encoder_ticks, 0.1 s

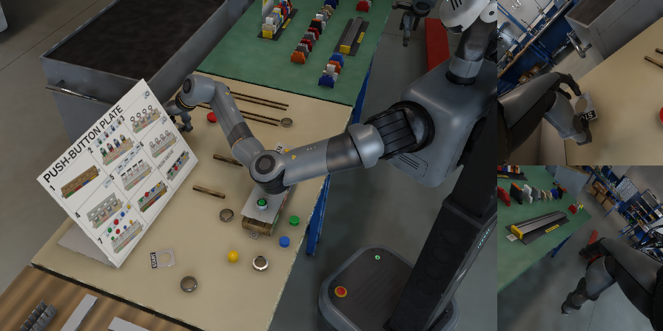R joints 75 120 -72 122 -106 77 -100, 442 -430 152, 0 0 -100, 58 -82 0, 96, tips 17 -13 122, 29 106 123, 6 107 125, -18 107 121. L joints 39 54 -29 80 35 -72 51, 699 422 32, 0 0 -100, -88 -47 0, 33, tips 17 -13 110, 27 -80 110, 6 -45 64, -13 -42 57. Torso joints 618. Base. Camera -302 1004 991, 53 -47 -71, -67 -74 0
2903,3415,1233,3442,847,2924,912,96,17,-13,122,29,106,123,6,107,125,-18,107,121,2493,2662,1712,2964,2450,1227,2626,33,17,-13,110,27,-80,110,6,-45,64,-13,-42,57,618,0,0,2048

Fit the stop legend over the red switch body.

2902,3415,1232,3441,846,2923,912,96,17,-13,122,29,106,124,6,107,125,-18,107,121,2398,2738,1768,3137,2580,1267,2457,18,18,-21,108,26,-71,108,6,-45,64,-13,-41,57,618,0,0,2048
